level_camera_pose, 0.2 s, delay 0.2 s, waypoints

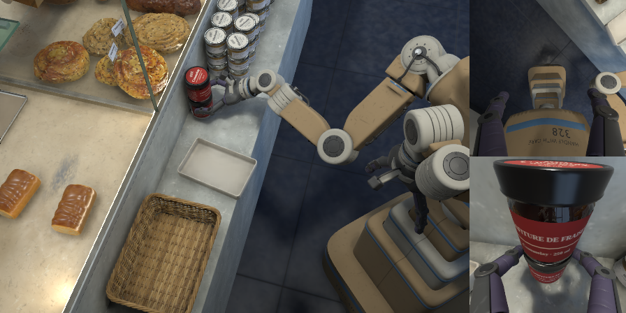R -147 1143 892, -87 47 16, 18 0 98, 73, tips 0 -46 146, 0 43 146. L 274 835 400, 0 100 0, -48 0 88, 126, tips 0 75 146, 0 -74 147. Camera 1205, -4 86 51, 100 4 0
R463786473413547516518500598073t500500500i500500500 L569709350500600500452500588126t500500500i500500500

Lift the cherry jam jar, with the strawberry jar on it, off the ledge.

R463786473413547516518500598050t500529494i500459488
